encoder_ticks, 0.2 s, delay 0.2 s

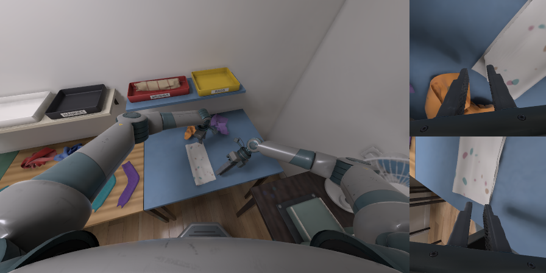R joints 44 42 -79 96 97 -54 16, 453 -86 62, -24 64 -73, 25 -68 -69, 21. L joints 67 7 -98 63 63 -68 -54, 695 16 53, 17 4 -99, -87 47 -13, 33. Torso joints 869. Base. Head 0 52. Camera 132 -2 807, 62 0 -79, 0 -100 0
2550,2523,1150,3143,3149,1434,2233,21,2811,2131,930,2761,2770,1279,1431,33,869,0,0,2048,2047,2636

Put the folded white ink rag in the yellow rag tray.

2550,2523,1150,3143,3149,1434,2233,21,2811,2135,930,2765,2770,1279,1432,33,869,0,0,2048,2047,2635
